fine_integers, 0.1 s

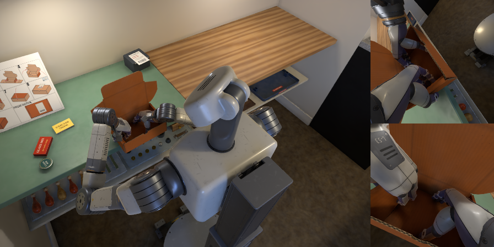R 518 49 869, 5 35 -94, 100 4 6, 95, tips 16 -8 124, 21 101 125, 4 102 125, -12 103 121, -27 101 104. L 510 168 884, 19 31 -93, -8 95 30, 26, tips 15 -31 124, 21 -73 126, 4 -72 125, -13 -67 122, -27 -66 110. Base. Camera -243 343 1873, 51 -38 -77, -57 -82 3
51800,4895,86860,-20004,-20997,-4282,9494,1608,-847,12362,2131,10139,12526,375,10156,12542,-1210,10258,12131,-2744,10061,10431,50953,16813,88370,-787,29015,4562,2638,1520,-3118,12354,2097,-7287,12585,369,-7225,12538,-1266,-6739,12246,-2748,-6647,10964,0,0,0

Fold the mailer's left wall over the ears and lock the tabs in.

51763,4704,85246,-20059,-20826,-3988,8004,935,-284,12428,2135,10143,12524,373,10136,12544,-1674,9505,12302,-2770,10192,10401,51196,17229,88443,-766,29098,3621,1037,1532,-3431,12245,2040,-6604,12412,392,-6838,12441,-1243,-6365,12155,-2740,-6655,10962,-8,0,0
